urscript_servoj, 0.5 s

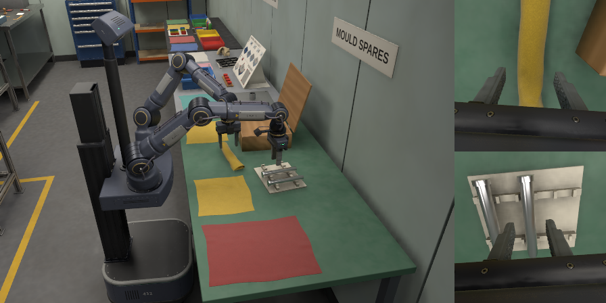R joints -10 53 -17 42 -6 86 -10, 642 -225 97, 0 0 -100, -18 98 0, 42. L joints -23 41 14 86 -28 68 -32, 457 -14 67, 0 0 -100, 99 15 0, 66. Torso joints 407. Base. Camera 314 -1564 948, 8 86 -51, 99 -10 -2
servoj([-0.1764, 0.9326, -0.2999, 0.7295, -0.1094, 1.4953, -0.1831]) # right
rq_move(159) # right
servoj([-0.4099, 0.7203, 0.2466, 1.5063, -0.4832, 1.1876, -0.5655]) # left
rq_move(103) # left
set_torso([0.407])
set_base([0.000, 0.000, 0.0000])

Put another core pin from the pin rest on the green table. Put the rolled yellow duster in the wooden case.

servoj([-0.1603, 0.9744, -0.2951, 0.7212, -0.1064, 1.4595, -0.1843]) # right
servoj([-0.4047, 0.7491, 0.2346, 1.5271, -0.4952, 1.1388, -0.5485]) # left
rq_move(110) # left
